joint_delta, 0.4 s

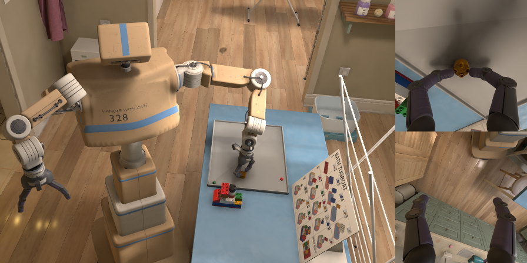R joints 133 -12 116 86 78 42 110, 406 -393 368, 0 0 -100, 0 100 0, 126, tips 0 -74 146, 0 74 147. L joints 83 73 -121 106 -54 -12 50, 262 465 27, 0 0 -100, -35 94 0, 26, tips 0 22 130, 0 -20 130. Torso joints 608. Base. Camera 1354 -312 1431, -68 33 -66, 40 92 5

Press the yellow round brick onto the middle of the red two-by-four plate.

R500500500500500500499500i500500500 L538514522549437500536485t500496498i500508497
